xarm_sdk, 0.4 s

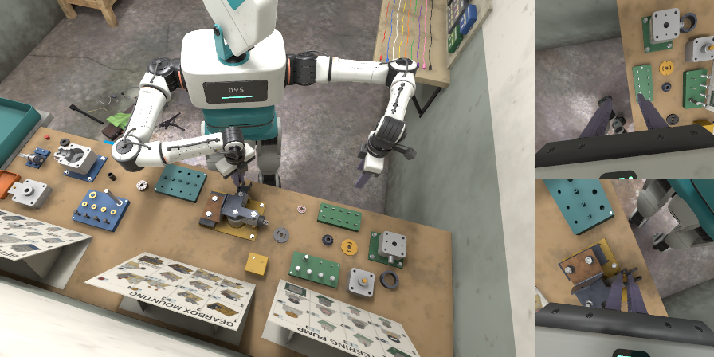R 339 -16 116, 0 0 -100, -59 81 0, 11. L 401 400 213, -1 0 -100, 94 -34 -1, 60. Base. Camera 853 30 1090, -47 6 -88, 8 100 2
right.set_servo_cartesian([338.7, -16.0, 115.7, -179.8, 0.0, -144.0])
right.set_gripper_position(73)
left.set_servo_cartesian([400.6, 400.0, 212.8, -179.7, 0.2, 70.0])
left.set_gripper_position(397)
base.move(0.0, 0.0, 0.0)

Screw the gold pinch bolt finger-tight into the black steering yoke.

right.set_servo_cartesian([338.8, -18.1, 104.0, -181.1, 2.0, -144.0])
right.set_gripper_position(0)
left.set_servo_cartesian([400.6, 399.9, 212.8, -179.7, 0.2, 70.0])
